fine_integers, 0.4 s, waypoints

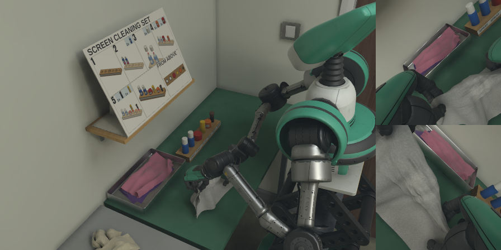R 356 132 17, 0 0 -100, 99 13 0, 27, tips 15 27 124, 24 69 125, 6 70 125, -10 40 66, -22 39 60. L 365 282 108, 0 -1 -100, -99 15 0, 0, tips 17 -45 122, 23 -57 125, 6 -54 124, -10 -43 56, -22 -42 51. Base. Camera -90 1070 1029, 43 -70 -57, -87 -49 -5
35623,13220,1742,-20763,-23552,53,2749,1527,2691,12371,2354,6926,12545,608,6954,12491,-993,4014,6639,-2166,3901,5980,36525,28177,10839,20421,-23789,18,0,1668,-4507,12169,2314,-5722,12519,595,-5386,12386,-1047,-4307,5571,-2207,-4196,5101,0,0,0

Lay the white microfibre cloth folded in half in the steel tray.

35620,13278,1511,-20763,-23551,54,2998,1531,2439,12378,2368,6968,12556,607,6917,12453,-995,4020,6678,-2123,3908,5933,36524,28175,10843,20420,-23789,18,0,1715,-5777,11607,2178,-4741,12150,589,-4802,12051,-1068,-4340,5550,-2163,-4179,5120,-9,2,-1
